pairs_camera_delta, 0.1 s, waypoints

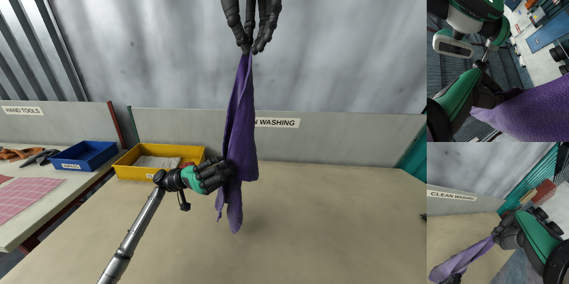R 70 -186 278, 25 77 59, 80 -51 32, 0, tips 14 41 124, 23 50 126, 3 49 125, -13 47 122, -28 49 110. L 46 77 375, 92 -38 8, -14 -12 98, 0, tips 14 -36 125, 19 -53 126, 4 -50 126, -12 -47 122, -28 -49 110. Base. Head 6 24. Camera 1396, -1 -89 -46

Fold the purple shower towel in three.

R: position x=+0 y=+0 z=+0 rotation rx=-0.1 ry=-0.6 rz=-0.4 thumb thumb_x=+3 thumb_y=+21 thumb_z=-9 index index_x=-3 index_y=-14 index_z=-6 middle middle_x=+1 middle_y=-4 middle_z=-2 ring ring_x=+0 ring_y=+0 ring_z=+0 little little_x=+0 little_y=+1 little_z=+0 | L: position x=+0 y=+0 z=+0 rotation rx=-0.1 ry=+0.3 rz=-0.1 grip=-1 thumb thumb_x=+3 thumb_y=-23 thumb_z=-10 index index_x=+0 index_y=+15 index_z=-6 middle middle_x=+0 middle_y=+7 middle_z=-4 ring ring_x=+0 ring_y=+0 ring_z=+0 little little_x=+0 little_y=+0 little_z=+0 | base forward=+0 left=-1 turn_left=+0.0 | head pan=-0.1 tilt=+0.3
